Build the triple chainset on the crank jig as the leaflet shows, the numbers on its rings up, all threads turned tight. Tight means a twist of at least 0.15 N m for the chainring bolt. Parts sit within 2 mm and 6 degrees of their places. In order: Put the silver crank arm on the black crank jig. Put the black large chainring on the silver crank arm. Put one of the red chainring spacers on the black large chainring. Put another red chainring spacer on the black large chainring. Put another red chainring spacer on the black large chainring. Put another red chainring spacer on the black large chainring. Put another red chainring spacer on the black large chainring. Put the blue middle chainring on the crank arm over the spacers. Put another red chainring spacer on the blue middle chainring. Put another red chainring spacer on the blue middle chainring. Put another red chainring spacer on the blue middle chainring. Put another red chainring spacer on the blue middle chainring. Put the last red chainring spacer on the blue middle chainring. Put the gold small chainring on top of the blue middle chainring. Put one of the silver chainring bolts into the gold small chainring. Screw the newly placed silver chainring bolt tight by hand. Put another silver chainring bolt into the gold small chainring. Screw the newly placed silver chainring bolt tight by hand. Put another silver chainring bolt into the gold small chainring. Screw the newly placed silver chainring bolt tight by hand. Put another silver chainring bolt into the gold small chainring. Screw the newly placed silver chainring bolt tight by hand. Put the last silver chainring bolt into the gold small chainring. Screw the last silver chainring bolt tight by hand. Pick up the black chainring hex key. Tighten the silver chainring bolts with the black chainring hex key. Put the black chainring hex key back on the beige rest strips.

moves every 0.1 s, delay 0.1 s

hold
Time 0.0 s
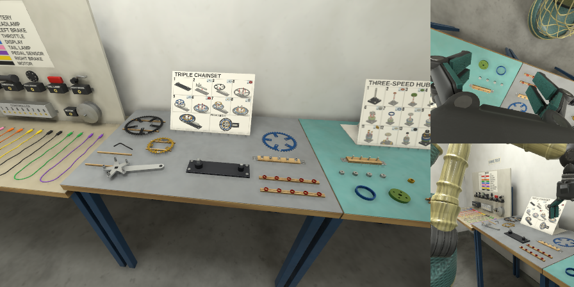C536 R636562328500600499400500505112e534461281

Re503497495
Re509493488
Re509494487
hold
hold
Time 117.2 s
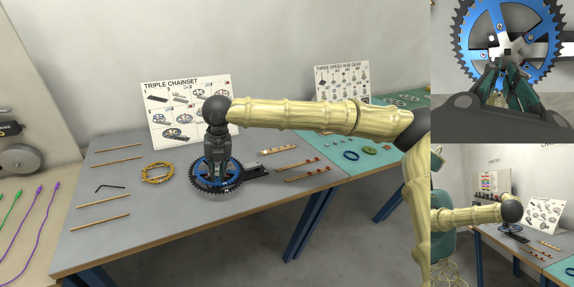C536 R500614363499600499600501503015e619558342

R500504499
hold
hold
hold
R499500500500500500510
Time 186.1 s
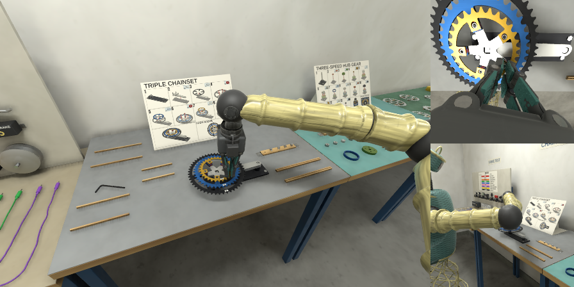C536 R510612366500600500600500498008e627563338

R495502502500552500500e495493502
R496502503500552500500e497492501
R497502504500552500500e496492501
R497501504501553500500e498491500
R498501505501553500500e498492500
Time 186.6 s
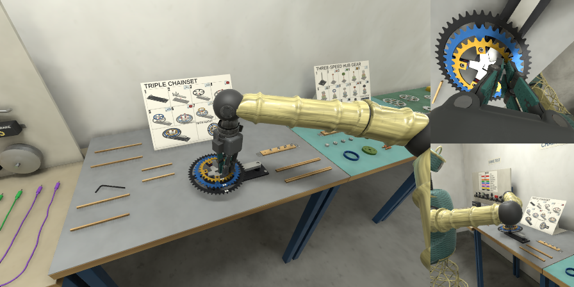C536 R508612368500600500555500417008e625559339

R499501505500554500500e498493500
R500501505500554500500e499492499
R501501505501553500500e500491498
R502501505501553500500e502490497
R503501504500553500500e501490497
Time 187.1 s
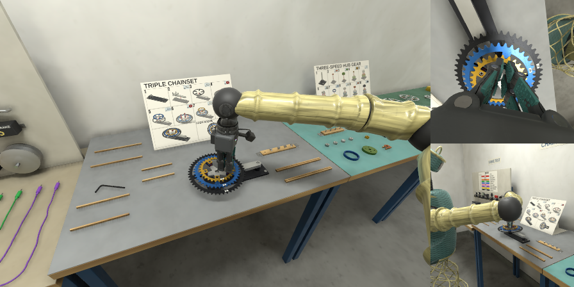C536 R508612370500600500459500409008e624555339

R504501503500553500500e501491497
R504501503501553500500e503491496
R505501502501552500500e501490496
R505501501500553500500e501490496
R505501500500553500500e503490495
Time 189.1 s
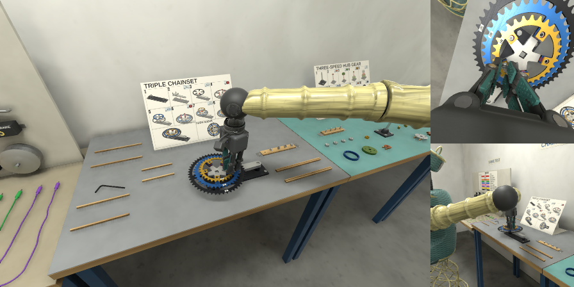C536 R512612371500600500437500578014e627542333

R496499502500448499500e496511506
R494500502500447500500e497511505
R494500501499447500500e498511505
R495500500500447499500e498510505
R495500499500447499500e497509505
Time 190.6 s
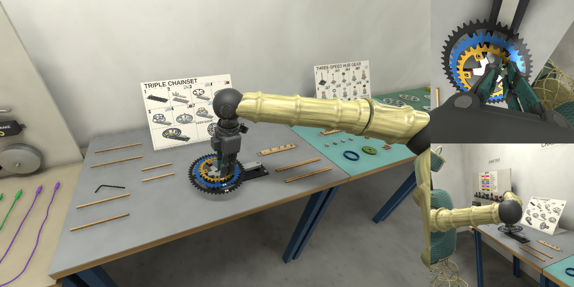C536 R508611368500600500548500412014e625558339

R503500497500448500500e503507499
R503500497500449500500e503508499
R504500498500450499500e504508499
R504500499500450500500e503508499
R504500500500449500500e503509499
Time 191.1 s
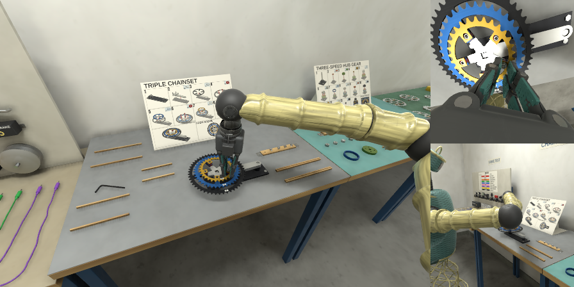C536 R510611367500600500598500480014e627563338

R504501501500450499500e504509499
R504501502499454499496e501507500
R503500502499462500500e502504499
R502500501500474500500
R501502500500488500500
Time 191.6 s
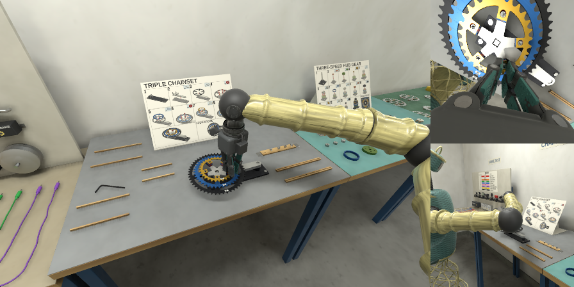C536 R512612367500600500576500565010e628567338

R499502500500502500490e499504501
R498501499500517500500e499502501
R497501499500531500500
R496501499500542500500e497493501
R495501499501549500500e498494501
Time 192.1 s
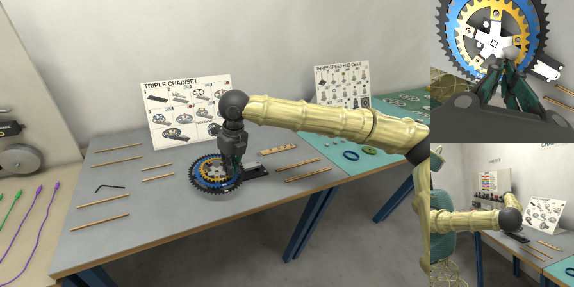C536 R511612367500600500590500543008e628566338

R495501500501551500500e498494501
R495501501500551500500e496494502
R495501502500551500500e496494502
R496501502500552500500e497492501
R496501503501551500500e497493501
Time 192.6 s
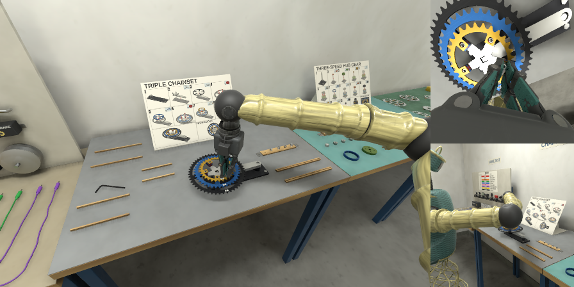C536 R509612367500600500588500452008e626562339

R497501504501551500500e496492501
R498501504501552500500e498492500
R499501505501552501500e499492499
R500501505500553501500e498492499
R501501505500553500500e498491499
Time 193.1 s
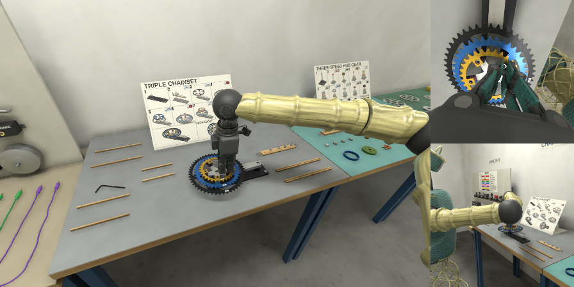C536 R507612369500600500510500400008e625558339

R502501505500554500500e499490498
R502501504501553500500e500491498
R503501504501553500500e502492497
R504501503500553500500e501492497
R504501502500554500500e502490496
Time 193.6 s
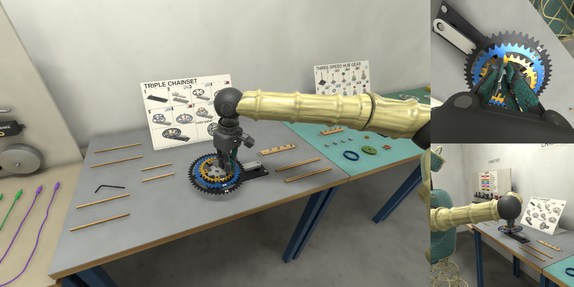C536 R509612371500600500421500439008e625553338

R505501501500553500500e501489496
R505501500500551500500e501490496
R504501500500551500500e502491496
R504501499501551499500e502490496
R504501497501551499500e502489495
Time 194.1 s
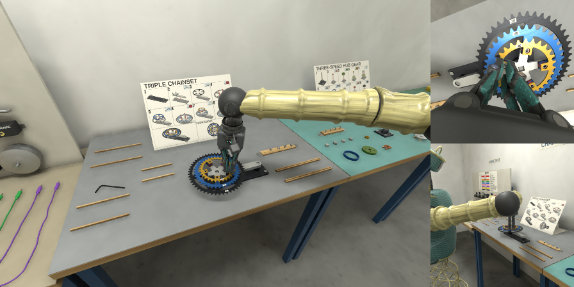C536 R511612372499600500405499532008e626548336

R503501497500551500500e502489495
R503501496500551500500e500489496
R502501496500546500500e501490496
R501501496500537500500e500492497
R500501498500524500500e500494498
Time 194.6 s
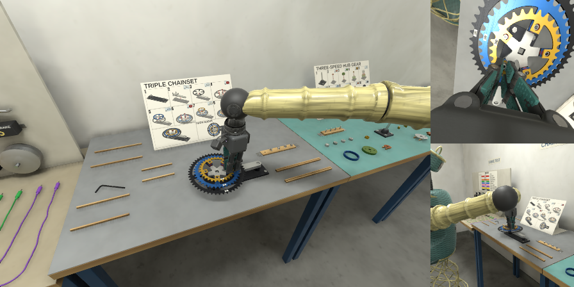C536 R513612370500600500467500594008e627542333

R500501499500511500500
hold
hold
R499501501500488500510
R498500502500474499506e498507504
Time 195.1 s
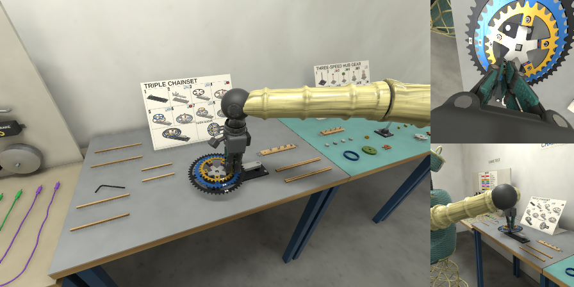C536 R513612370500600500480500598008e627540332

R498500503500461499500
R497499504499453500500e498511505
R496499503499449500500e500513505
R496499503500448500500e498511505
R495499502500447500500e498511505
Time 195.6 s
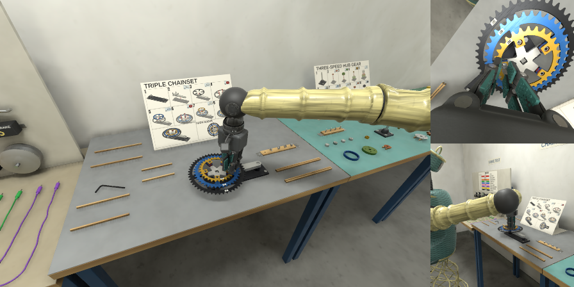C536 R512612371500600500416500554014e627545334

R495500501500447499500e496511506
R495500500500448499500e495510506
R494500499500448500500e497511505
R495500498500448500500e498510504
R496500498500447500500e499509503
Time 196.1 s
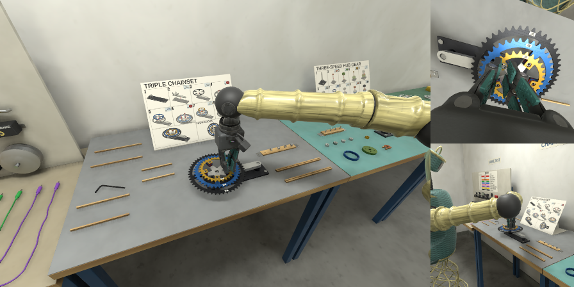C536 R509612372500600500409500459014e625551337

R496500497500447500500e498509503
R497500496500447499500e499509503
R498500495500447499500e499510503
R499500495499448500500e499509502
R500500495499448500500e500508501
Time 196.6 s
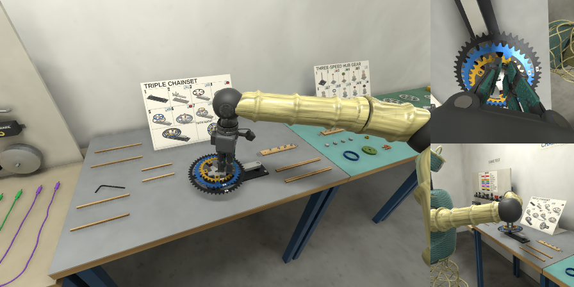C536 R508612370500600500484500401014e624556339

R501500495500448500500e502508500
R501500495500448500500e502508500
R502500496500448500500e502509500
R503500497500449499500e503510500
R504500497500449499500
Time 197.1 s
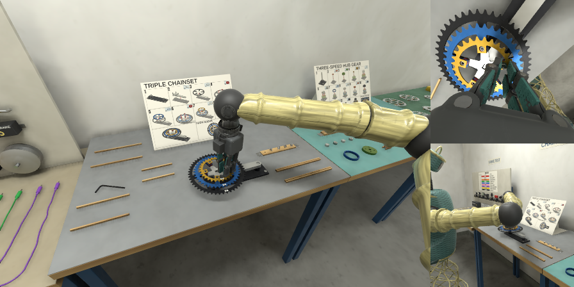C536 R509612367500600500574500433014e626561339

R503500498499450500500e503507499
R503500498499450500500e504509499
R504501500500450500500e503509499
R505500501500450500500e502508499
R504500501500454499496e503507499
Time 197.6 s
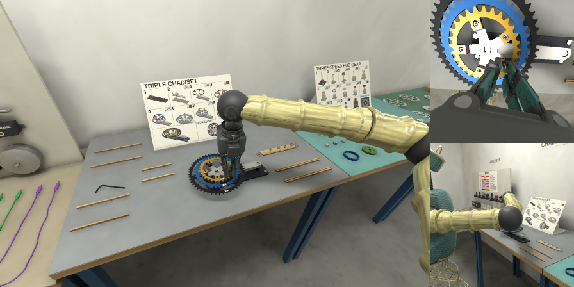C536 R511612367500600500598500521014e627565338

R503501501500462499500e501507500
R501501501500474500500
R501501501500488500500
R500502500500503500490
R499502499500517500500
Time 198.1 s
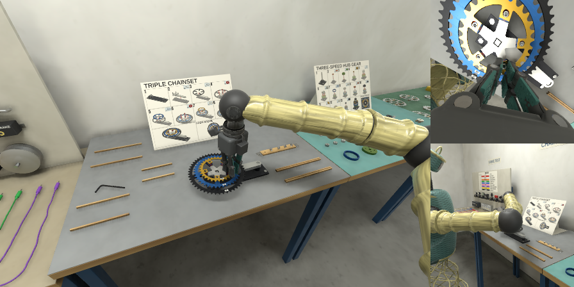C536 R512612367500600501576500565010e628567338

R497502499500530500500e498496501
R496502499500542500500e496496502
R495502499500549500500e497497502
R495502500500550500500e496495502
R495502501500551500500e496494502
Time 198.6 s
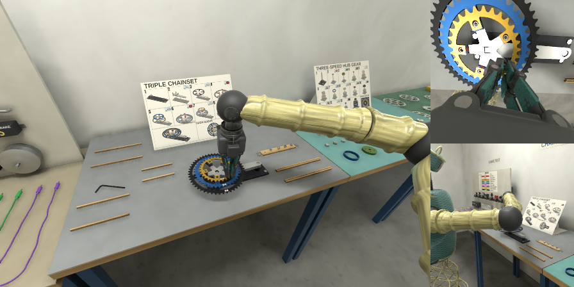C536 R510612367500600500600500502008e627565339

R495502501500552500500e498492501
R496502502500551501500e496493501
R496502503501552501500e496493501
R497502504500553500500e496492501
R497502504500553500500e496492501
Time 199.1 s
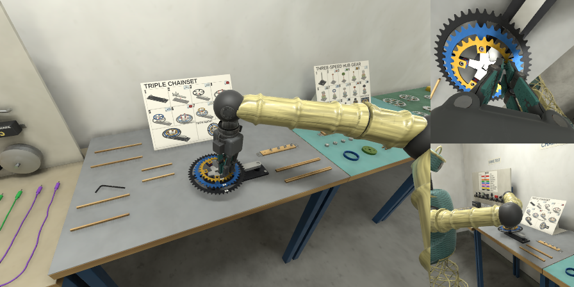C536 R508612368500600500559500419008e625561339

R498502505501553500500e498493500
R499502505501553500500e500492499
R500502505500554501500e501492498
R501502505500554501500e500492498
R502502504501554500500e500492498
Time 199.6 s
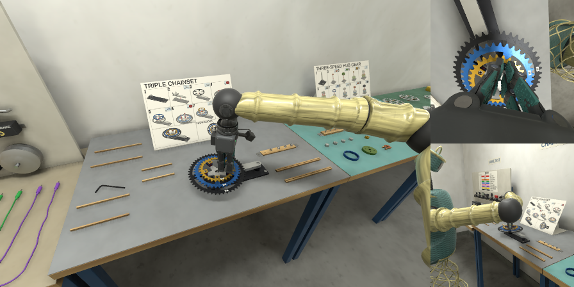C536 R508612370500600500465500406008e624556339

R503502504501554500500e502492497
R504502503500553500500e502493497
R504502502500554500500e503491496
R505502501500554500500e502491496
R505502500501553500500e503489495
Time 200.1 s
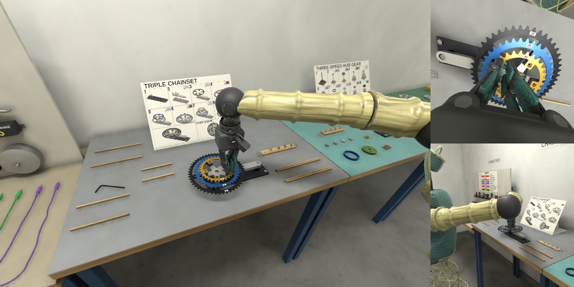C536 R510612372500600500402500478008e625552337

R505502500501553500500e501490496
R504502499500554500500e501490496
R504502498500553500500e501490496
R503502497500553500500e500489496
R503502496500552500500e501488495
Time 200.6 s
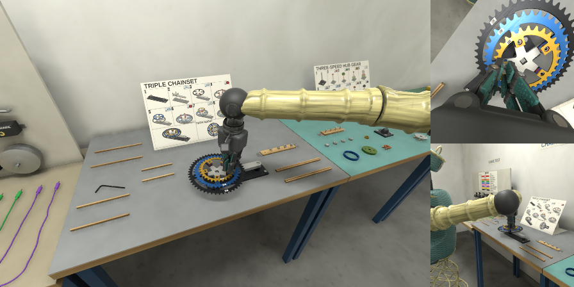C536 R512612371499600500428499569008e627547335

R502502496500544500500e501491496
R501502497500534499500e500493498
R500502498500521499500
R500502499500509500500
hold
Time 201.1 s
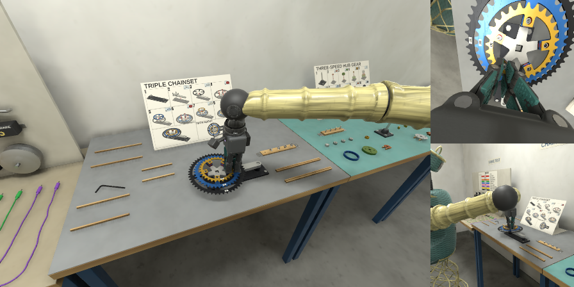C536 R513612370500600501481499598008e627542333

hold
R500501501499490499510
R499501502499477499506e499506503
R498500503500463500500e499511504
R497500504500453500500e498511505
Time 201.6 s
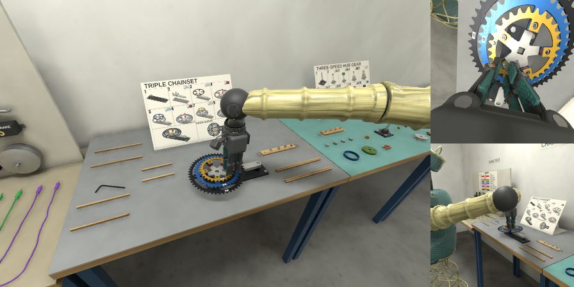C536 R513612370500600500459500591015e627542333

R497499504500449499500e498510505
R496499503500449499500e498510505
R495499502500448500500e497511505
R495499501500447500500e497510505
R494500499500447500500e497510505
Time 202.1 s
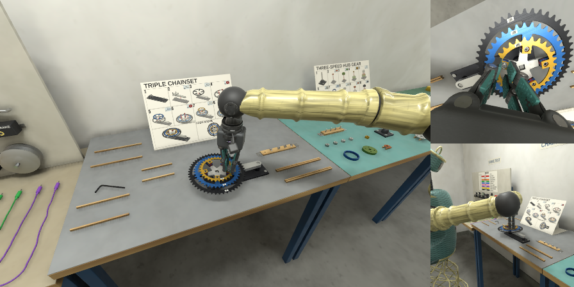C536 R511612372500600500402500519014e626548336

R494500499500448500500e496509505
R495501498500448499500e498509504
R496500498500448499500e497509504
R496500497499448499500e498510504
R497500496499448500500e498509503
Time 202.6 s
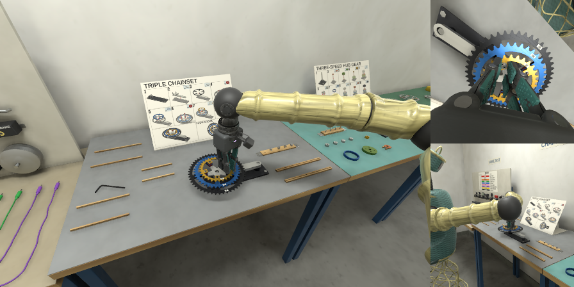C536 R508612371500600500430500428014e625554338

R498501496500448500500e500510502
R499501495500450500496e501508501
R499500496500459500500e500506501
R499501497500471500500e500506501
R500502498500484500500
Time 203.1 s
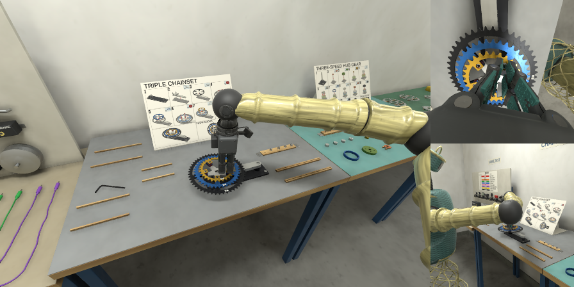C536 R507612369500600500509500400010e625558339

R500502500500496500490
R500502502500511500500
R500502503500525500500e499497500
R501502504500538500500e498497500
R501502505500548500500e499493499
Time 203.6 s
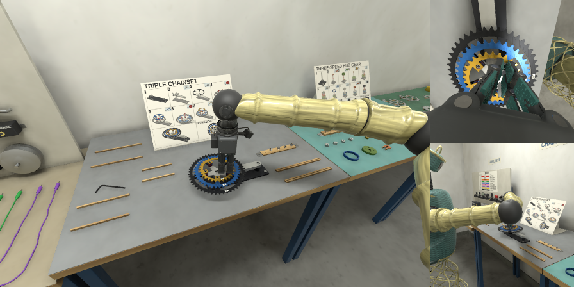C536 R507613369500600500501500400008e625558339

R502502505500553500500e500491498
R503502504501554500500e502491497
R504502503501554500500e501492497
R504501503500554500500e502493497
R504501502500554500500e503491496
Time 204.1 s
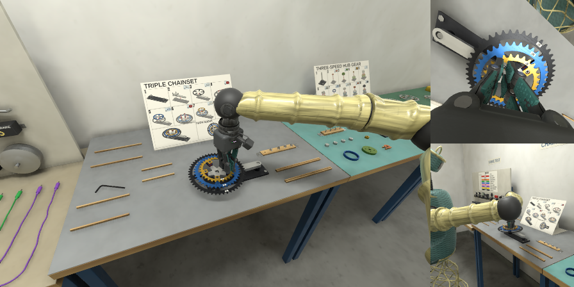C536 R509612372500600500414500448008e625554338

R505501501501554500500e503489495
R505501500501554500500e503490495
R505501499500554500500e501490496
R504501498500553500500e503489495
R503501497500551500500e501490496
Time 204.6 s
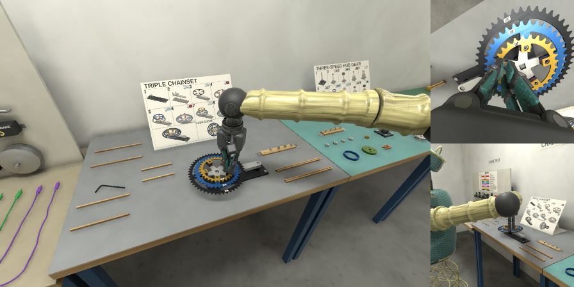C536 R511612372500600500407500536008e627549336

R503501497500546500500
R502501497500538500500e500492497
R501501498500527499500
R500501499500513500500
R500501500500504500500
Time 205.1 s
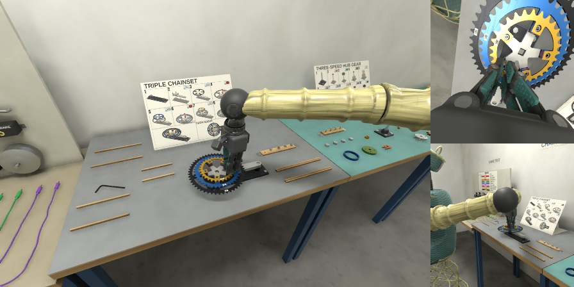C536 R513613370500600500459500591008e627544333

hold
hold
R500499500500499500510
R500498500500499500508
R499498500
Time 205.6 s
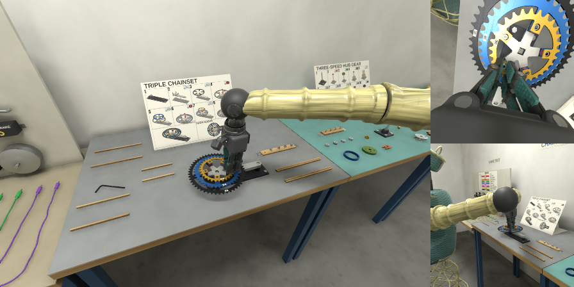C536 R513612370500600500460500592015e628543333

hold
hold
R500499500
hold
hold
hold
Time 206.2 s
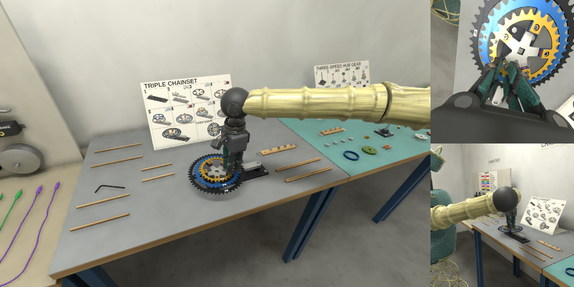C536 R513612370500600500460500592016e627543333

R500491500500500500503e500498499
R501482501500497500505e500495498
R505484505500485499500e504498497
R510493510500472499500e506506498
R515500514500463500500e510513497
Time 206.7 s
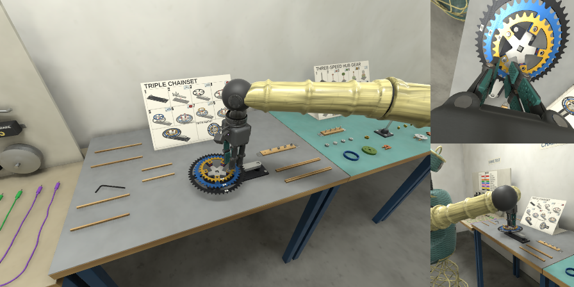C536 R514606372500600500447500585021e628542333

R517502516500456500500e511515497
R517502515500454500500e510514497
R517503515500454499503e509513497
R517503516500455499500e508511497
R517502516500454499500e507512498
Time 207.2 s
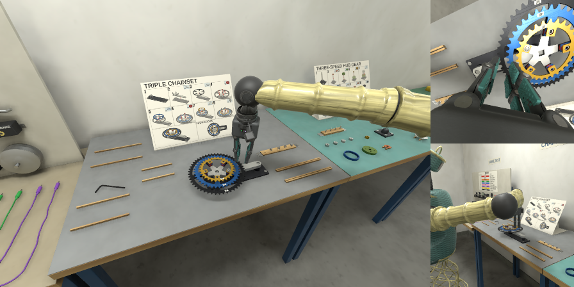C536 R524607380500600500402500519024e633549331

R517502515500455500500e506512498
R517502515500455500500e507511497
R517503515500455499500e506512498
R516503516500455499500e505510498
R516503516500454500503e504508498
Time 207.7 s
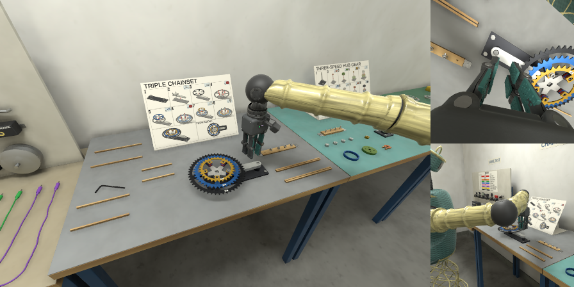C536 R533609389500600500422500438024e637556329

R517502515500455500500e506509497
R517501515500455500500e506509497
R517502516500454500500e504507498
R516503516500454499500e504507498
R516502515501455499500e503505498
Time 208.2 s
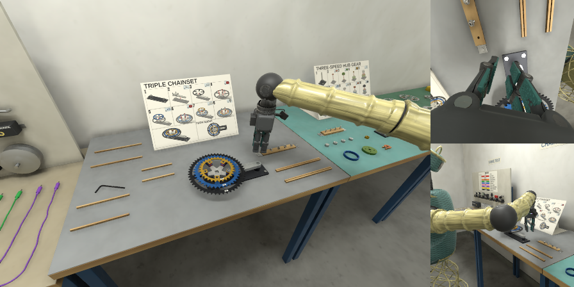C536 R542610398500600499495499400027e640561328

R517502515500454500500e503505498
R517502516500454500503e504508498
R517502516500455500500e503508499
R517505516500458500500e502506499
R518509516500463500500e502506499
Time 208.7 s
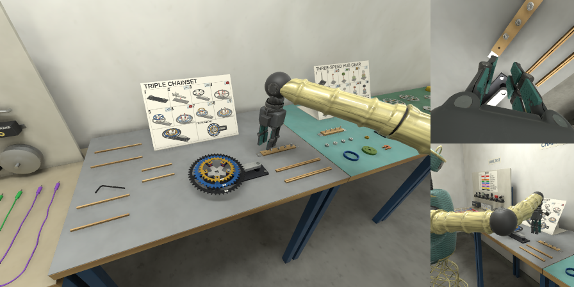C536 R552612407500600499572500430030e642564327

R518515516501472499500e502508499
R516522515501485499500e502512500
R513525512
R508520508
R503514503
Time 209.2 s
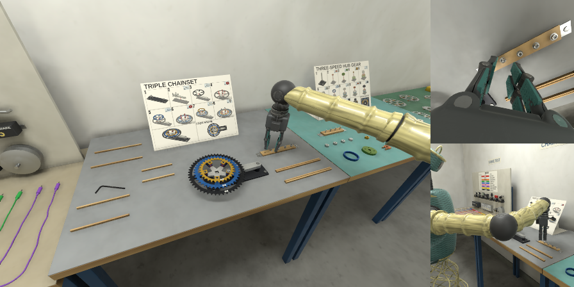C536 R560622415500600500591500459030e643570327

hold
R499500500
hold
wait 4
R500503499
R500506498
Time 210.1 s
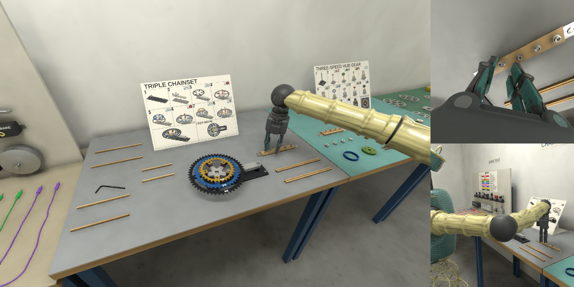C536 R561625415500600500591500458030e643571327

R499507498
R499507499
hold
R500501500
R500500500500500500494
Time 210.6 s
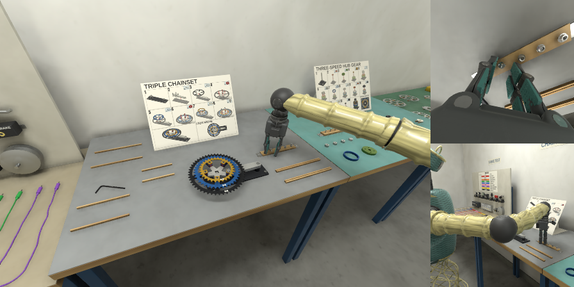C536 R561628415500600500591500458030e643572326

hold
hold
hold
R500499500500500500494
hold
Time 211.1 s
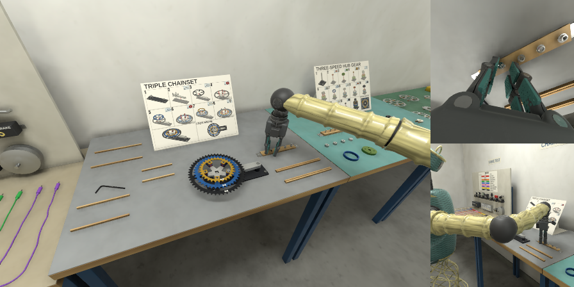C536 R561628415500600500591500458024e643572326

R499500500500500500495
hold
hold
R500499499
R500499499500500500504
